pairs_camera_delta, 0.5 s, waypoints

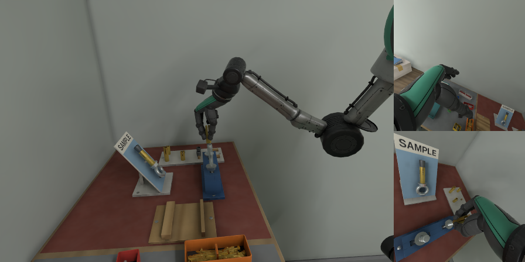R 32 13 746, 8 94 32, -66 -20 73, 6, tips 15 35 124, 23 53 125, 5 59 125, -10 43 56, -22 42 51. L 116 -217 79, -49 41 77, 79 -18 59, 96, tips 15 12 123, 21 -106 124, 4 -106 125, -13 -107 122, -28 -104 102. Base. Camera 398, -7 -94 -33

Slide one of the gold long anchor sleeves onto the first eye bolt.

R: position x=+3 y=+32 z=+11 grip=-6 thumb thumb_x=-1 thumb_y=+9 thumb_z=-3 index index_x=+0 index_y=-1 index_z=+0 middle middle_x=+0 middle_y=-8 middle_z=-4 ring ring_x=-1 ring_y=+0 ring_z=-1 little little_x=+0 little_y=+0 little_z=+0 | L: position x=+0 y=+0 z=+0 | base forward=+0 left=+0 turn_left=+0.0
